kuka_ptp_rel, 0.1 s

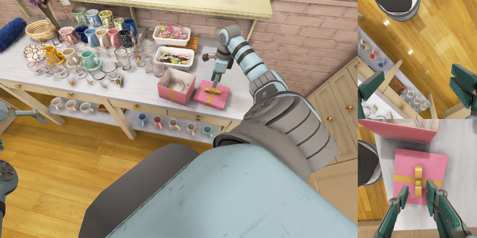R joints 22 55 74 52 -102 133, 354 -527 116, 0 1 -100, 56 -83 -1, 36. L joints 68 0 46 0 -114 0, 552 212 218, 0 0 -100, 0 100 0, 120. Torso joints 371. Camera 71 -44 655, 38 -33 -86, -65 -76 0

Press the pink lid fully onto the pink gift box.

R: PTP_REL {A1 -0.63, A2 -0.65, A3 -0.85, A4 -0.65, A5 1.37, A6 -0.36}
L: PTP_REL {A1 -0.10, A2 0.02, A3 0.27, A4 0.02, A5 -0.15, A6 -0.01}
